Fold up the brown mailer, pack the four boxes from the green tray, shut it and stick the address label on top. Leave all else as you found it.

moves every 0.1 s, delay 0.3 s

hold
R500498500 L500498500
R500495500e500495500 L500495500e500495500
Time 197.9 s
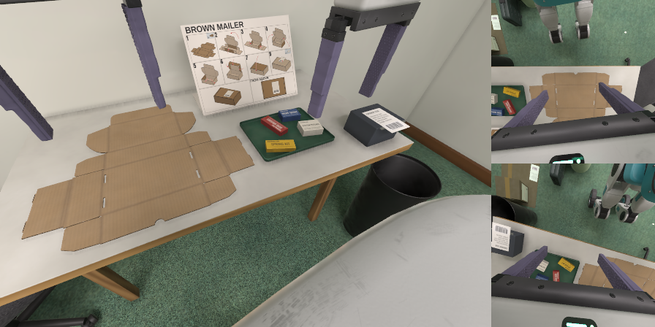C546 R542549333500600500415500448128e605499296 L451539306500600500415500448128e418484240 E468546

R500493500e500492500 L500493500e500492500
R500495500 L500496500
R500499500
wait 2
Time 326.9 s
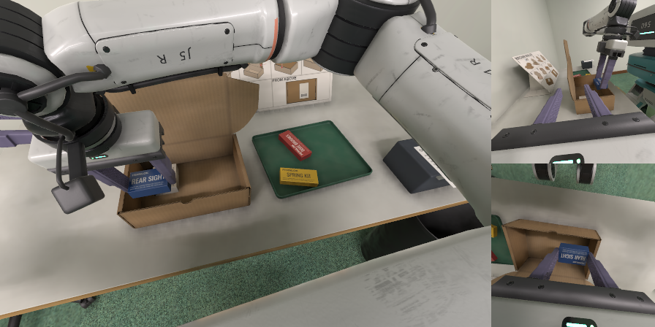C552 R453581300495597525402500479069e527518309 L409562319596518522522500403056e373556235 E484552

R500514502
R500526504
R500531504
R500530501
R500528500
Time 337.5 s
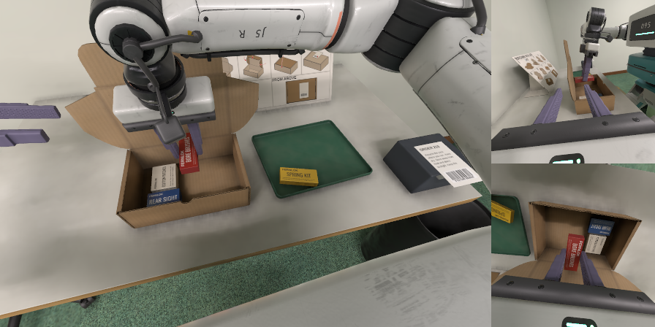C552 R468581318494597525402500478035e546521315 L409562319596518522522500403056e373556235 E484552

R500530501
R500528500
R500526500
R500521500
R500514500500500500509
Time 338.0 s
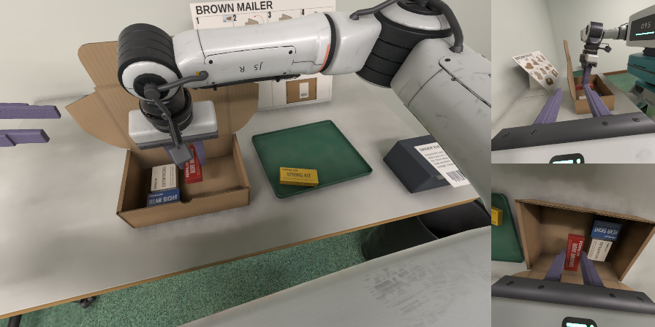C552 R467594320494597525402500478035e545527315 L409562319596518522522500403056e373556235 E484552

R500507500
R500503500
hold
hold
hold
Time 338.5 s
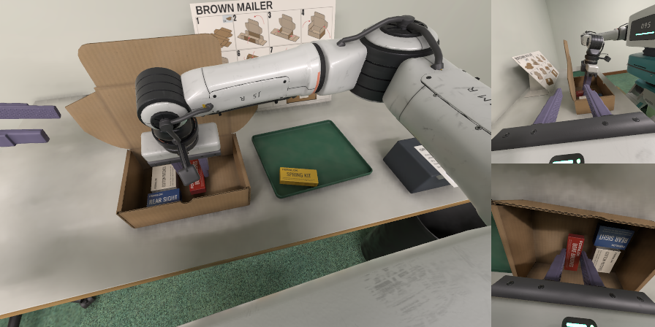C552 R467604320494597525402500478044e545532316 L409562319596518522522500403056e373556235 E484552

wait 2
R501481498
R503461497
R505450496
R509451496500502500500
R522464497500507500500
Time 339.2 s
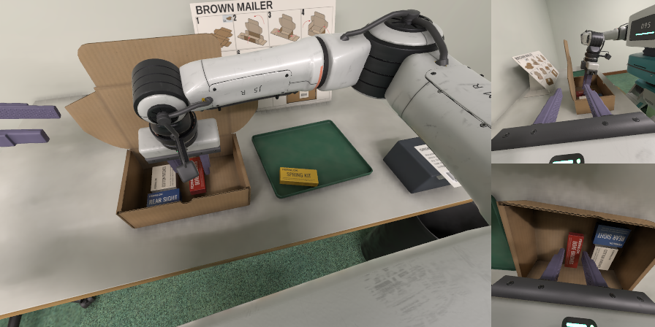C552 R468598319494597525402500478044e545531316 L409562319596518522522500403056e373556235 E484552

R536479498500511499500
R546490499500515499500
R552497499500518500500
R554500499500519500500
R555500499499520499500
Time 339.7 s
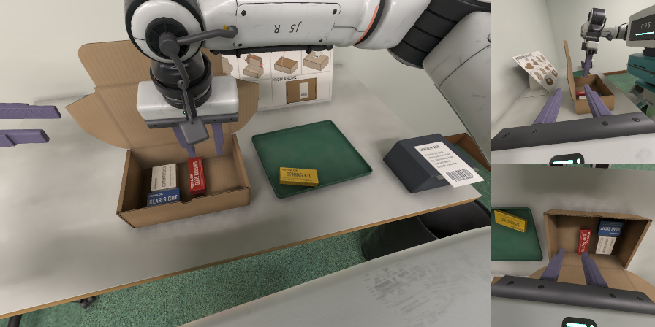C552 R480579318497597526401500490044e553520315 L409562319596517522522500403056e373556235 E484552

R555499499499520499500
R554500498499519499500
R549501499500520499500e539498487
R541502499500521499500e530493487
R532503500500522499500e521491489
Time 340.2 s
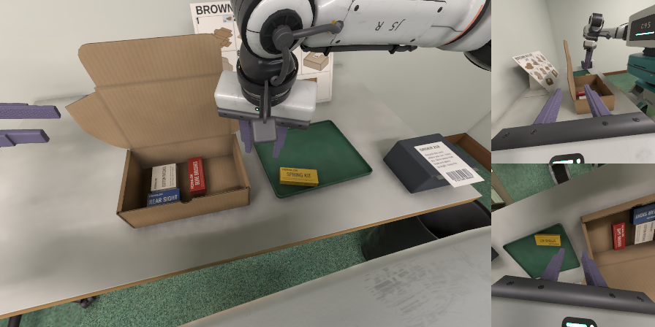C552 R510578317506597525403499526044e577520313 L409562319596517522522500403056e373556235 E484552

R524505500499523499500e513495493
R516507501499524500500
R511508501500525500500
R507509501500525499500
R503509501500525499500
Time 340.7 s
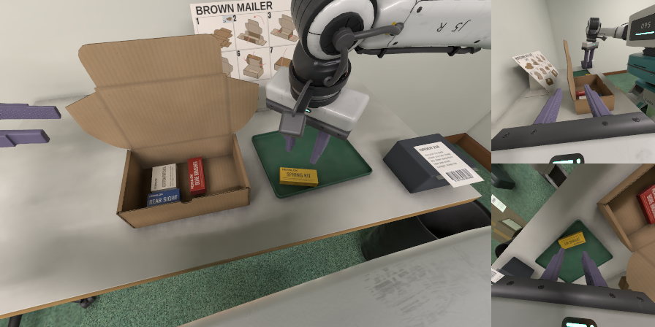C552 R529581317517597519425500566044e593518306 L409562319596518522522500403056e373556235 E484552

R500510502500526500500
R498510502500527500500
R497510501500527500500
R497510501501526500500e494501503
R497510502501526500500
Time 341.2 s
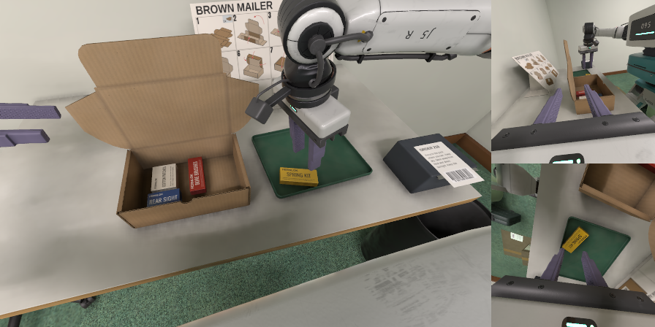C552 R531585317524597510461500592044e590520308 L409562319596518522522500403056e373556235 E484552

R497509502500525500500
R498506501500515501500
hold
R500500500500500500500
hold
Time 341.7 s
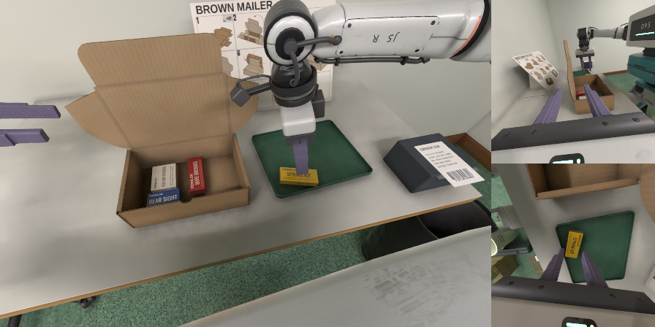C552 R529590318526597497509500600044e586522310 L409562319596518522522500403056e373555235 E484552

hold
R503516500
R505530500
R504531500
R503524500501500500497
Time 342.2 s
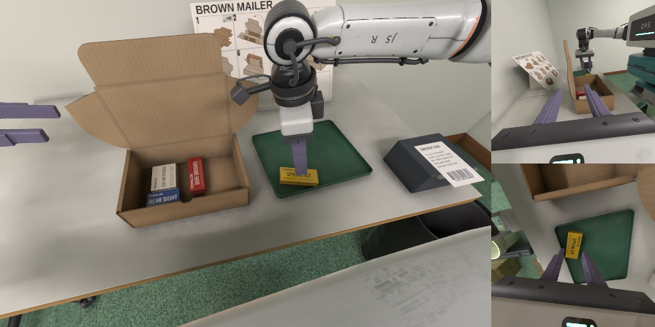C552 R529591318526597498509500600044e586522310 L409562319596518522522500403056e373555235 E484552

R502513499
R501504500
R500500500500500501497
hold
R500500500500500500497
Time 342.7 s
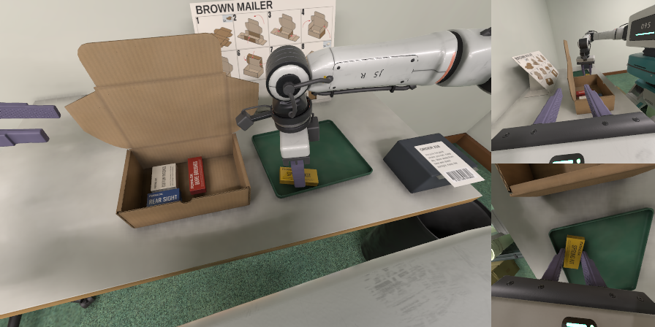C552 R531603318526597498509499600041e587528310 L409562319596518522522500403056e373555235 E484552

hold
hold
R499497500
R497483500500499500500
R496470500500497500500
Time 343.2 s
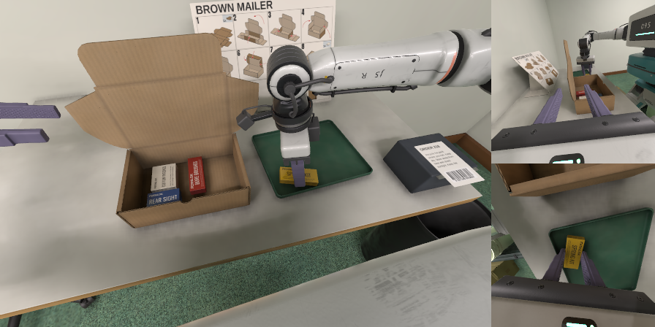C552 R531603318526597498509499600039e587528310 L409562319596518522522500403056e373555235 E484552

R497470499499492500500
R499476499499486500500
R501482498500481500500e503488497
R502485498500478500500
R502488498500476499500
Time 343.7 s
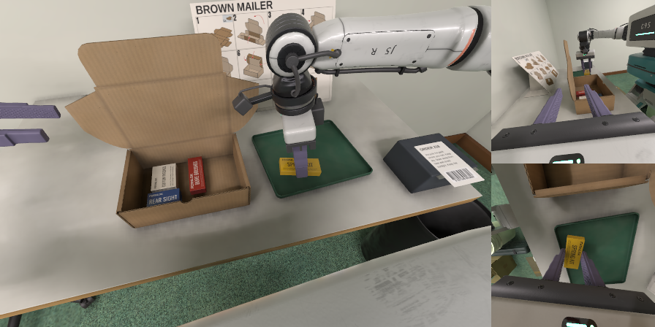C552 R530592318526597500500500600039e587524310 L409562319596518522522500403056e373555235 E484552

R502489498500476499500
R502489497500476500500
R502490497500475500500
R500491498500475500500
R497491499499475500500
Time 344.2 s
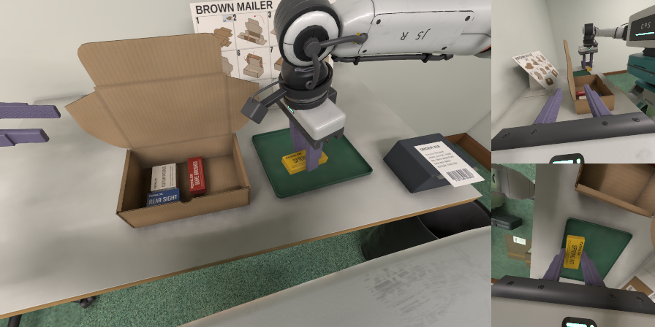C552 R531584317523597512454500589039e590519308 L409562319596517522522500403056e373555235 E484552

R494492500499475500500
R490493501500475500500e501496499
R485494502500475500500e496495501
R480495503500475500500e492496503
R472497505500475500500
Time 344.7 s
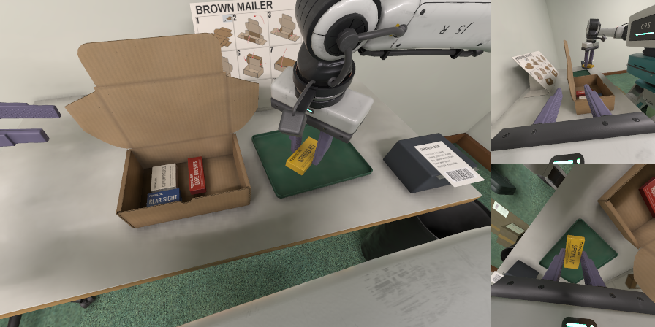C552 R528580316514597521418500557039e593518306 L409562319596518522522500403056e373556235 E484552

R464498508500475500500
R456500509500475500500
R451501510500475500500
R450502511500476500500
R450503510500478501500
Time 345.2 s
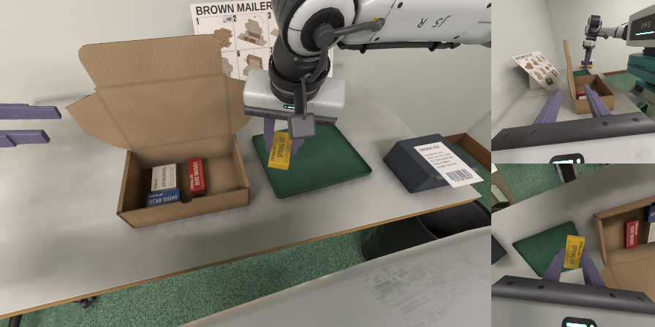C552 R514578319505597525402500517039e587518309 L409562319596518522522500403056e373556235 E484552

R450506505500485501500
R453507500501492501500e461500505
R471505499
R491501499
R500500500500500501500
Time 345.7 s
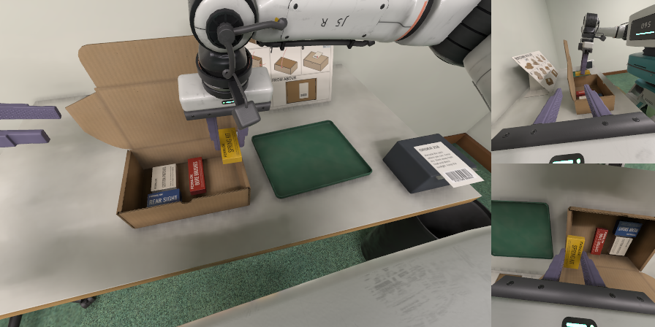C552 R486580323495597525402500480039e566519315 L409562319596518522522500403056e373556235 E484552

hold
hold
R500514502
R500528504
R500532503
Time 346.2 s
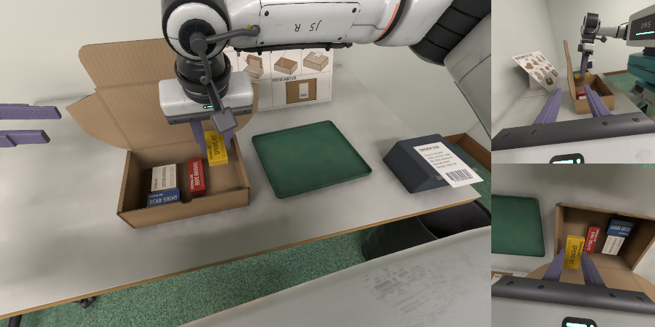C552 R482581323494597525402500478039e560519315 L409562319596518522522500403056e373556235 E484552

R499530501
R500528500
R500526500
R500521500
R500514500500500500509
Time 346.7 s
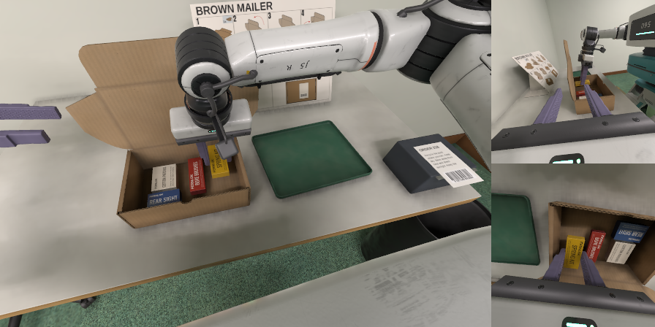C552 R481597324494597525402500479039e560527316 L409562319596518522522500403056e373556235 E484552

R500507500
R500503500
hold
hold
hold
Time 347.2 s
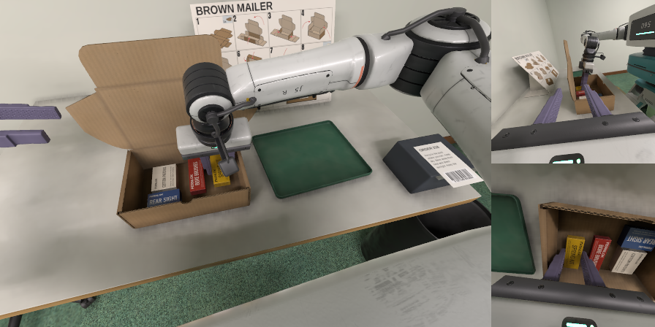C552 R481604324494597525402500479039e559530316 L409562319596518522522500403056e373556235 E484552

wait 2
R500492499
R501482498
R504467495
R507455493500500500503
R509452493498501501500
R511458494495503502500
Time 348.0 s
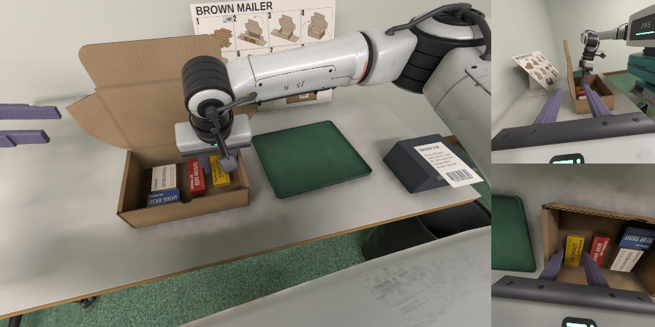C552 R482600324494597525402500479048e560529316 L409562319596518522522500403056e373556235 E484552

R515470497491507505500
R519480499486511508500
R521488501483513511500
R522492503482514512500
R522493503481514511500
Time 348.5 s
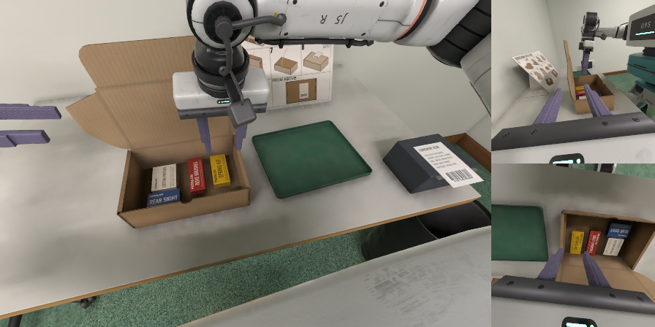C552 R487578321491598519401494484051e568520315 L409562319596517522522500403056e373556235 E484552

R522492502481514511500
R522492502481514512500
R523492502481514512500 L503500501
R522493503481515512500 L517500508
R520493503481515511500e529509481 L532501514500501500500e503503503
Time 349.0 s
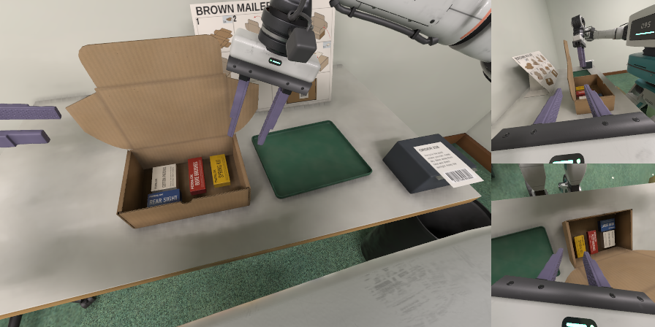C552 R499573321471595490405472516051e589527309 L409562319596517522522500403056e373556235 E484552

R518493504482514511500 L543501514e505508506
R515492506482514512500 L546499512
R511493508481514512500 L544499510
R508495510481514512500 L540500509
R504495512481514512500 L532501508
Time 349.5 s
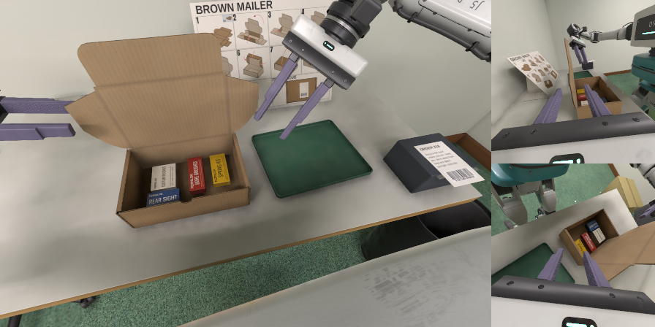C552 R511568323445578471422465552051e606533299 L421562324596518521521500402056e374557237 E484552

R501495514482514511500 L525501506500500500460
R498495515482514511500 L513500503500500500460
R496495515481514512500 L504500500500500500460
R495495517482514512500 L500501500500499500460
R494496519483514511500 L499502500500500500474
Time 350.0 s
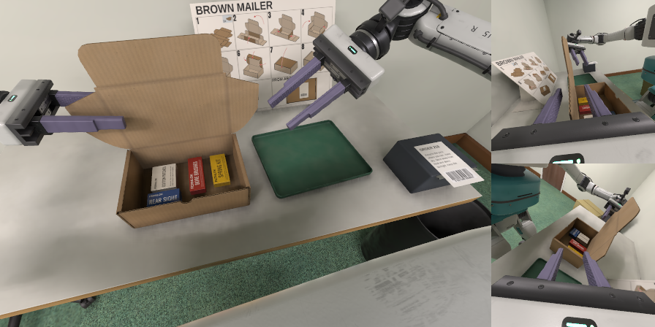C552 R514565329421551466448474581051e613539293 L441562328596518521521500402056e377561240 E484552

R493497524485512510500 L499502500
R491497530488509508500
R487498538494505504500
R483500540e467504528
R474500524e473501521
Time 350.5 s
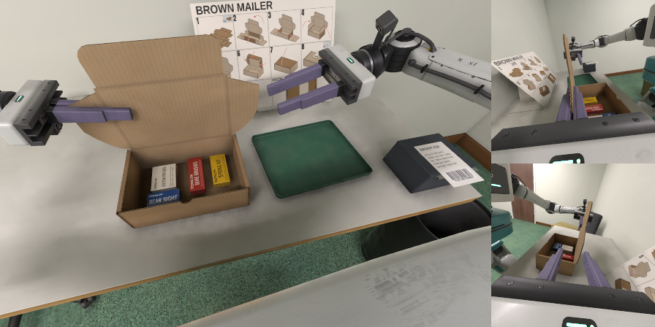C552 R511562341405520477476497597051e612546293 L442562328596518521521500402003e377561240 E484552

R468500504e485500511
R478500496
hold
hold
hold
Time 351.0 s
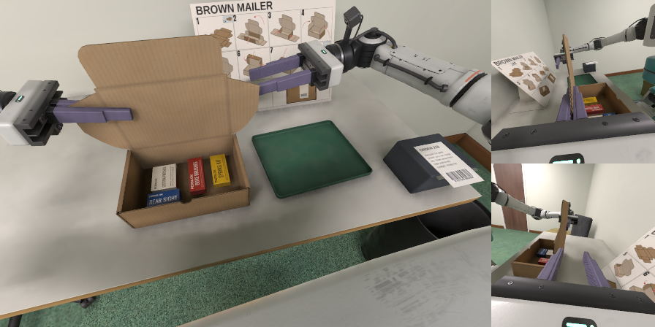C552 R499562353404517478478500598051e600547302 L442562328596518521521500402003e377561240 E484552

R500501487
R500501473
R496500468
R490499470
R481500474
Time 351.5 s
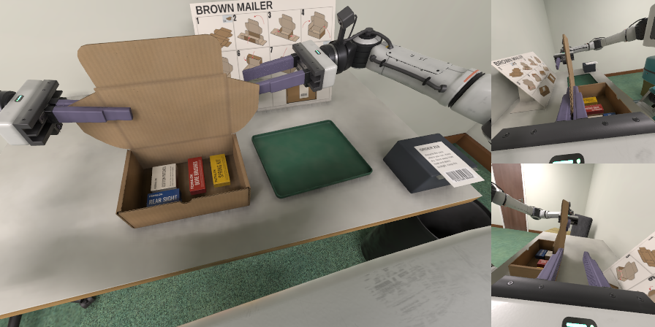C552 R498562351404518479478500598051e602547301 L442562328596518521521500402003e377561240 E484552

R474500479
R470500487
R469500493
R470499498
R473499502e483499513
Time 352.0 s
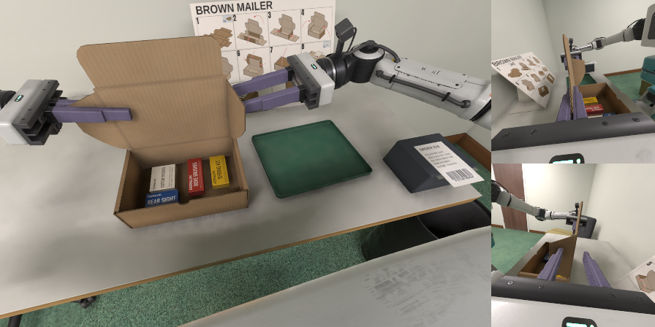C552 R492562337404518479479499598051e608547296 L442562328596518519520500402003e378561241 E484552

R483500503
hold
hold
R500500501500501500460
R500500501500501500460
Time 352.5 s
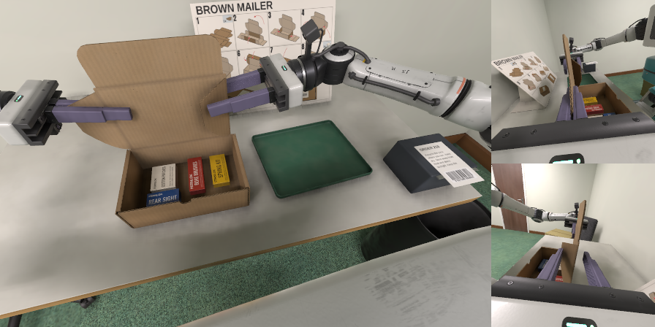C552 R478562335404517478478500598051e600548302 L442562328596518521521500402003e377561240 E484552

R500500501500500500460
hold
R500500501500500500460
R500500501500500500474
hold
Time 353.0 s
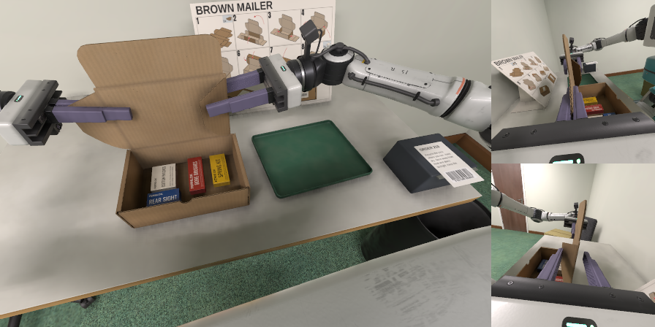C552 R478562335404517479478500598048e600548302 L442562329596518521522500402003e377561240 E484552

hold
hold
R500502501
R500503501 L500501500500499500540
L500501500500499500540
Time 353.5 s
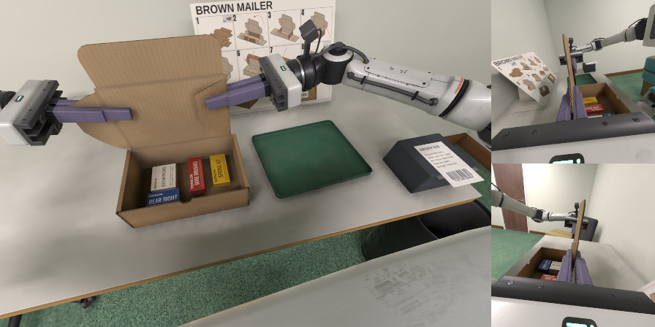C552 R478562335404517478477500597008e600548302 L442562328596518521521500402003e377561240 E484552

L500501501500500500540
L500501501500500500540
L500499501500500499535
hold
L496499499
L479499495
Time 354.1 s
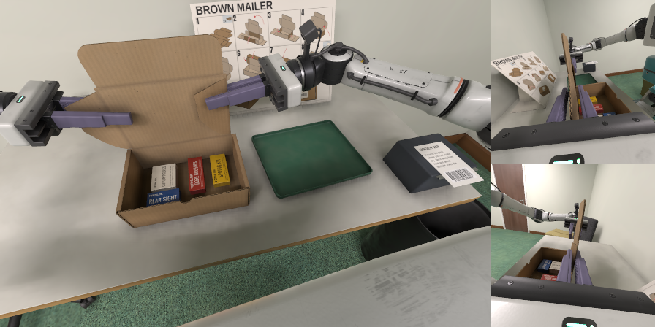C552 R478562335404517478478500597008e600548302 L443563328596518521521500402037e377561240 E484552

L460499492
L451499490
L450499490
L454499494
L459500501
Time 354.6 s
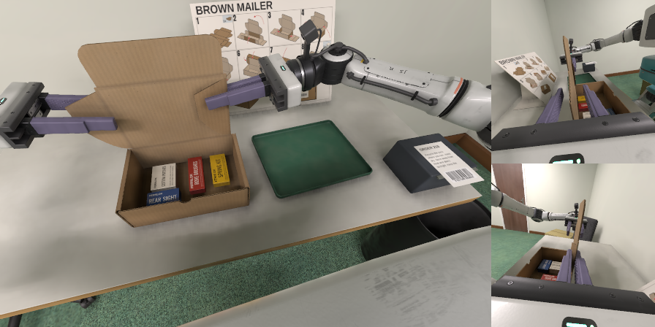C552 R478562336404517478478500597008e600548302 L433562327596517521521500402050e376560238 E484552

L474500516
L490500530500500501500
L508500529
L525500519
R500503500500501500500 L528501502
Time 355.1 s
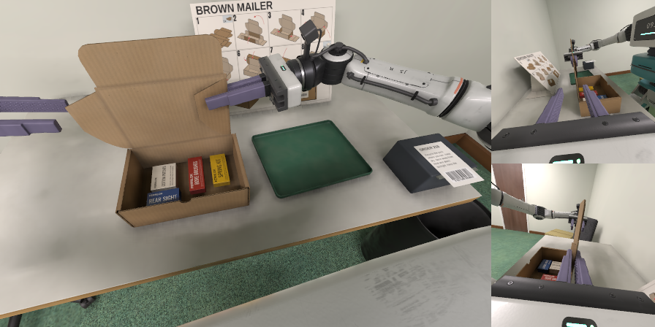C552 R478562336404517478478500597008e600548302 L410562326596517521522500402050e377555244 E484552

L521501484
L517501475e481511463
L520500475
L526500481
L530500489
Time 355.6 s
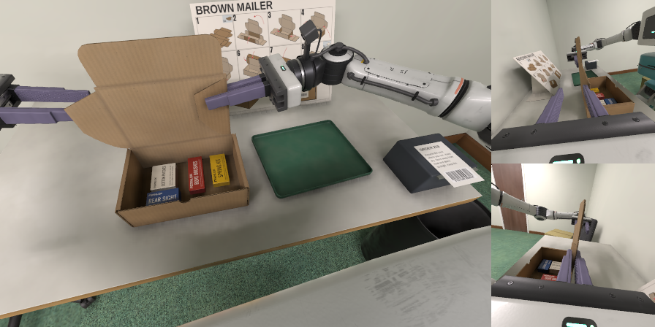C552 R478562335404517478478499598008e600548302 L420562331596518521522500402050e379556246 E484552

L531500498
L530500505
L529500510
L526500513
L518500511
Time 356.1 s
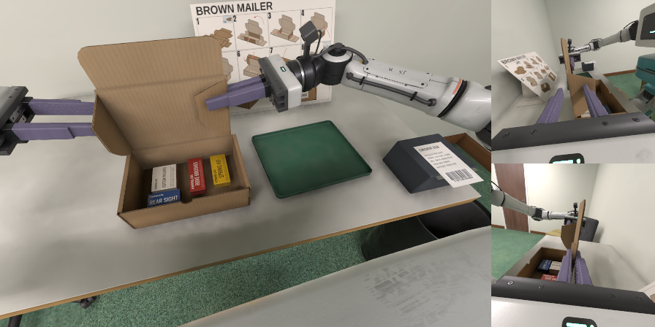C552 R478562335404517477477499597008e600549302 L435562324596518522522500402050e375561235 E484552

hold
L501501502
L500501501500500500460
L500501501500500500460
L500500501500499500460
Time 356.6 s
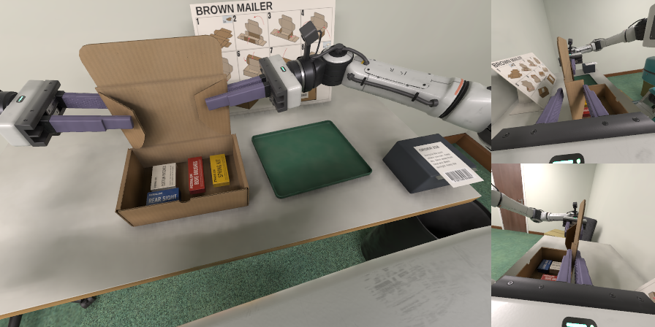C552 R478562336404517479479500598008e600548302 L444562328596518521521500402050e377562239 E484552

L499500501500499500460
hold
L500500500
hold
hold
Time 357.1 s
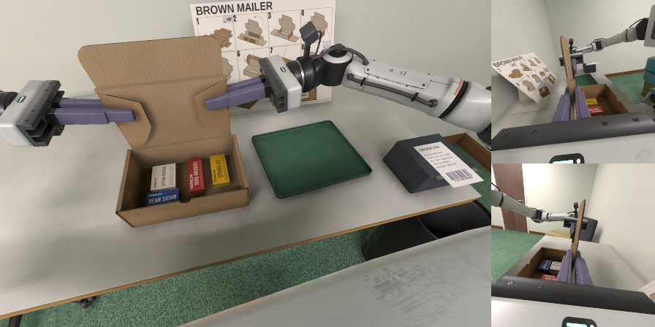C552 R478562335404517478478499597008e600549302 L444562328596517521522500402011e377562239 E484552

hold
L500501501
R500503501500502499540 L500502501
R500502500500502499540 L500503501
R501501498500502499540
R502499493500501500540
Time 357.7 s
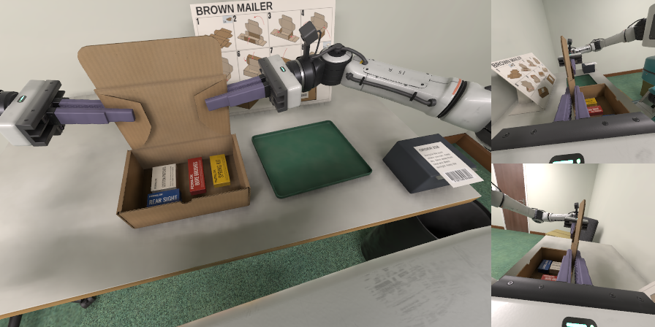C552 R478562335404517477477500597008e600549302 L444562328596517520521500402008e377562240 E484552

R502499489500501500540
R503500487500501500528
R504501487
R515501494
R532500503500500500460
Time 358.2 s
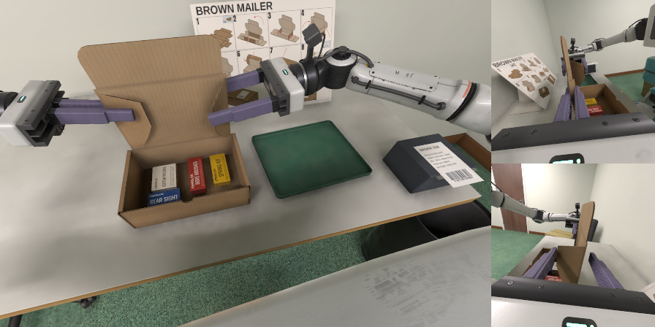C552 R479562332404517479479500598089e602548300 L444562328596517521521500402008e377562239 E484552

R541496510500499500460
R538492515500499500460
R524481521500500500460
R507468528500500500477
R495461531e480486521
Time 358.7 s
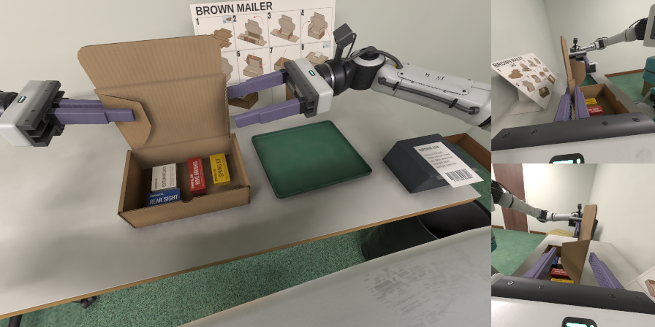C552 R493561332404517479479500598072e610547294 L444562328596517521521500402008e377562239 E484552

R490460531
R483464524
R472472513
R461483502
R453493494
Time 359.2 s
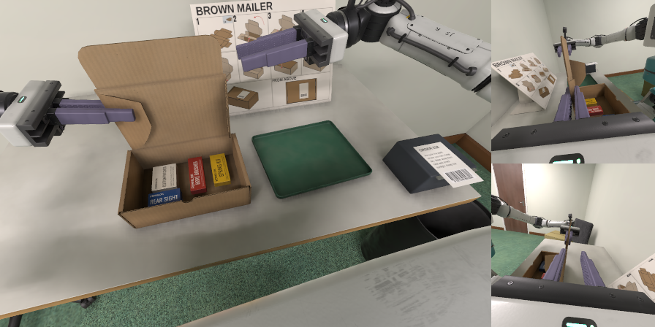C552 R494543347404517479478500598038e604541300 L444562328596517521521500402008e377562239 E484552

R454499489
R462500487e485496508
R474500485e493495504
R485500483e500500500
R493502481e506502497
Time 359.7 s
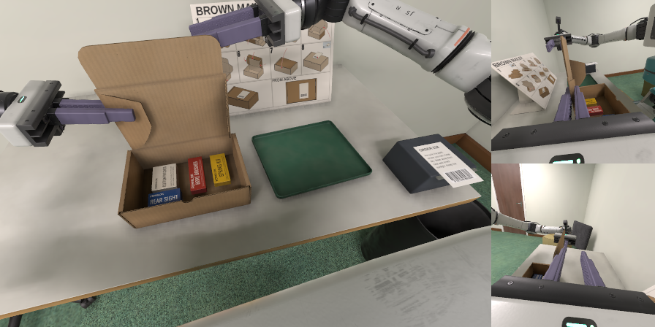C552 R472537345404517479478500598038e591539309 L444562328596517521521500402008e377562239 E484552

R497504479499500500500
R498509479
R497514480
R497518483499500499500
R496521487497500499500
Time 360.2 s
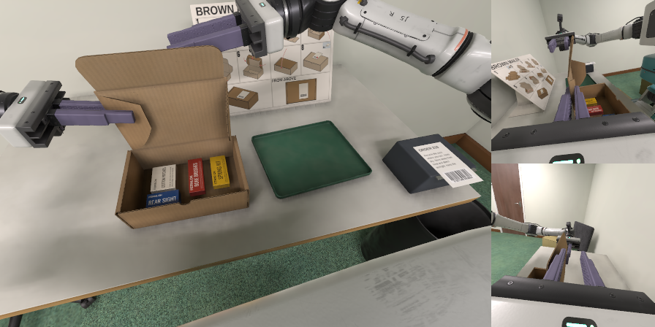C552 R466537336404517479479500598037e592538308 L444562327597517518518502402008e378562240 E484552

R495522490492500498500
R495522493487502497500 L499503504
R495521495485502496500
R496521498484503495500
R498518499488502496500
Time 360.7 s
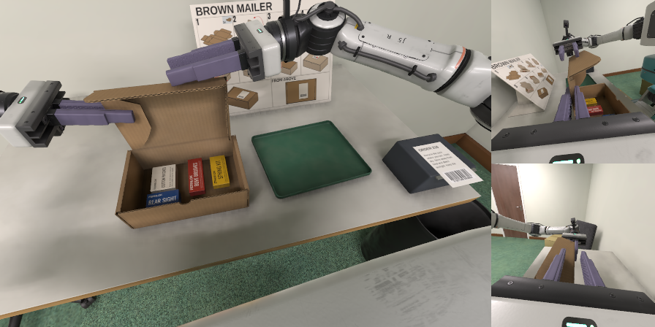C552 R465545331404516479480509598038e594541307 L444562327597517519519502402008e378562240 E484552

hold
R499507500499500498500
R500505500
hold
L499503502499498500540
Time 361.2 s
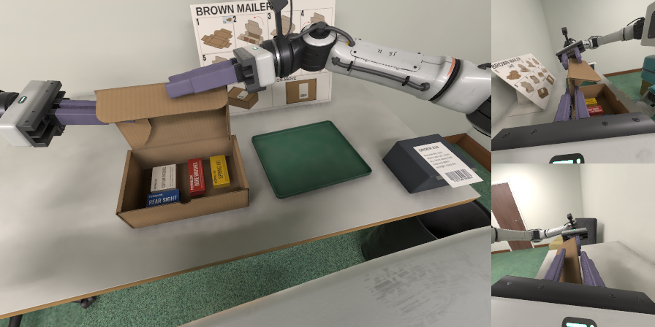C552 R464550330404516479484529595038e594543307 L444562328597517520520501402008e378562240 E484552

L500502501499498500540
L500501498499498500540
L501500494499498500540
L502499490499498500540
L503500487499499500540
L502500486500500500540
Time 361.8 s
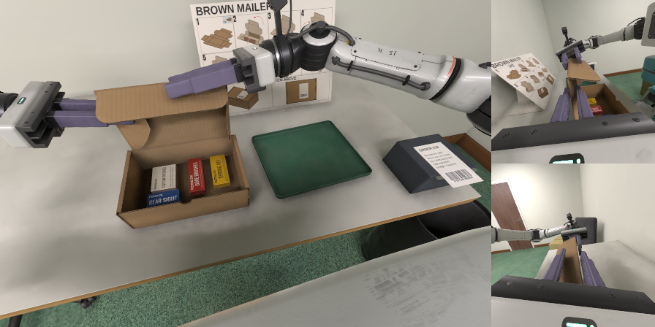C552 R464550329404517479484529594038e594543307 L444563327596517520521501402027e377562239 E484552

L487500487
L466500489500500500460
L456505494499501502460
L458510502499502505460
L469520515498503511460
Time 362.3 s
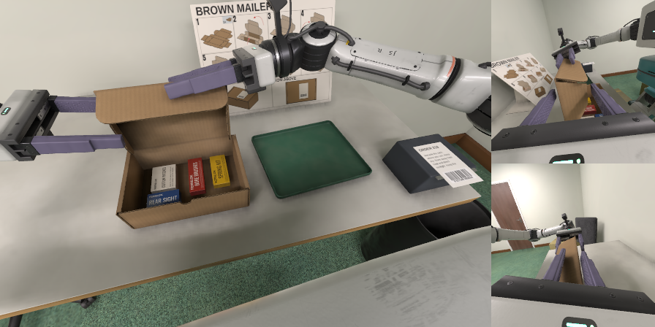C552 R464550329404517479484529594038e594543307 L441562320596518521522501402088e374562232 E484552

L480531528497505517460
L496537530497505517460
L513538524497505513460
L526539517498504509460
L534539514499503507460
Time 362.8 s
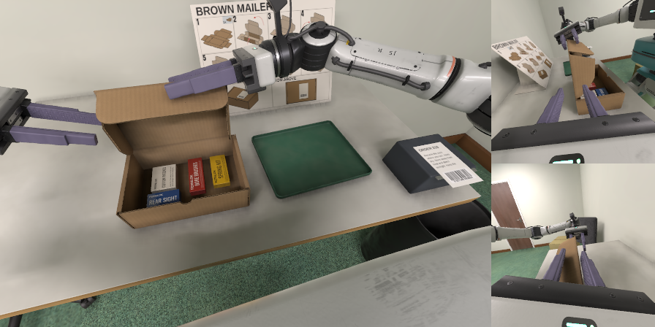C552 R464550329404517479484529594038e594542307 L424575328591538514515501401048e378556245 E484552

L536536511500503505500
L534530508500503504500
L531522505
L528515502500500501500
L525510500
